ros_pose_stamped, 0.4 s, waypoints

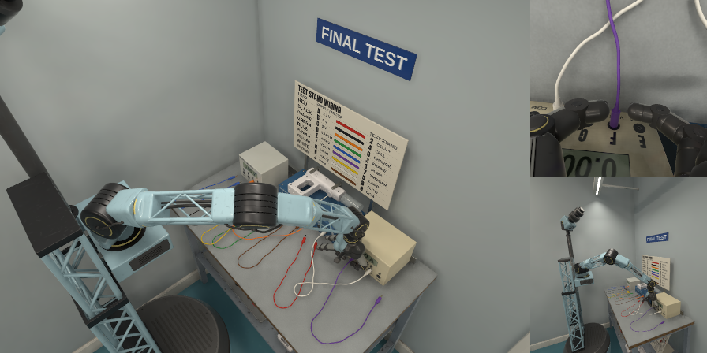R 715 -474 47, 9 1 -100, -9 100 0, 21, tips 0 -23 158, 30 125 157, 0 21 160, -30 125 157. Camera -34 -911 1326, 45 56 -69, 76 -65 -4
pose: {position: {x: 0.7153, y: -0.4738, z: 0.0468}, orientation: {x: -0.046, y: 0.998, z: 0.004, w: 0.045}}
gripper: {position: 0.0210}
thumb: {thumb_x: 0.0000, thumb_y: -0.0233, thumb_z: 0.1579}
index: {index_x: 0.0303, index_y: 0.1245, index_z: 0.1569}
middle: {middle_x: 0.0000, middle_y: 0.0210, middle_z: 0.1600}
ring: {ring_x: -0.0303, ring_y: 0.1247, ring_z: 0.1570}

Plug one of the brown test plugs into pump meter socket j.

pose: {position: {x: 0.7145, y: -0.4744, z: 0.0501}, orientation: {x: -0.046, y: 0.998, z: 0.005, w: 0.045}}
gripper: {position: 0.0212}
thumb: {thumb_x: 0.0000, thumb_y: -0.0231, thumb_z: 0.1584}
index: {index_x: 0.0303, index_y: 0.1243, index_z: 0.1572}
middle: {middle_x: 0.0000, middle_y: 0.0209, middle_z: 0.1600}
ring: {ring_x: -0.0303, ring_y: 0.1244, ring_z: 0.1576}
